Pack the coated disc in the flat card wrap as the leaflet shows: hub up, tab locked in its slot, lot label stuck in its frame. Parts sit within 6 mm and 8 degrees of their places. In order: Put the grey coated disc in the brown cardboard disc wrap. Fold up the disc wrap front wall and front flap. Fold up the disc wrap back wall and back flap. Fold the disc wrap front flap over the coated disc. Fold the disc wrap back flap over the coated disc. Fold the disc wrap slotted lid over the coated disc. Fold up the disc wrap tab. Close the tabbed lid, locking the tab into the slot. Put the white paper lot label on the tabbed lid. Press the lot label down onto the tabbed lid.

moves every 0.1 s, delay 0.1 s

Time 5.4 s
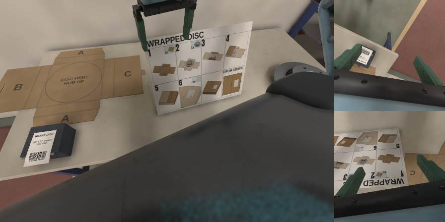C561 R501555332500600500408500460110e576514324 L385550224501600500408501460110e394494148 E475560

hold
E510496
E535486
E565473
E585465
E584465
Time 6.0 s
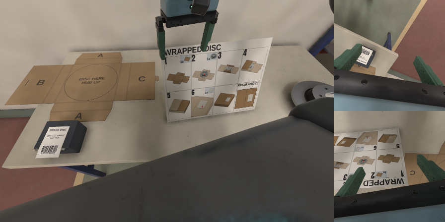C557 R518557329500600500403500476110e590516309 L386552242501600500403501476110e382495165 E485556

E561475
hold
hold
hold
hold
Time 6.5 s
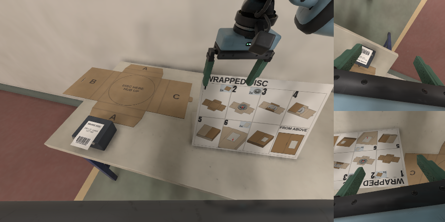C551 R543559320500600500400500501110e608518282 L393554269501600500400501501110e369498196 E500550

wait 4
L500501501500499499500
L499503502501499498500e496506501
L498506504501498497500e492511502
L498507505501497496500e490515503
L498509507501497495500e489518504
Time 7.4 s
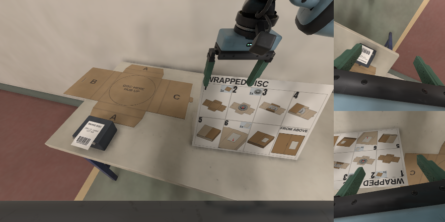C551 R543559319500600500400500501110e608518281 L393555270504600501400504500110e367500197 E500550

L498512508501496494500e487521505
L499514510501495493500e485525506
L501516513501496493500e484528509
L503518515501496492500e485530514
L506519517500496492500e486531517
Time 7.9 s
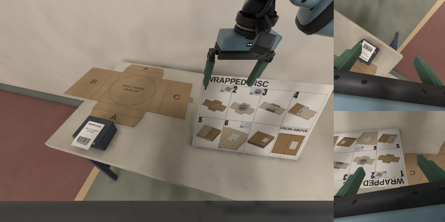C551 R543559319500600500400500501110e608518281 L392562275515599503401516493110e360513201 E500550

L509521519500496492500e487534521
L512523521499497492500e488536525
L516523523499497492500e491535529
L520524524498498493500e494533534
L525523525497499494500e497531538
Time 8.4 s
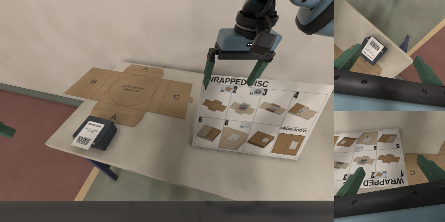C551 R543559319500600500400500501110e608518281 L398573286530595503406530486110e354531213 E500550

L529521526497500495500e500530541
L532520527497501496500e503528544
L535519526497502498500e508522546
L539516525497503500500e511517547
L540515523497503501500e514513546
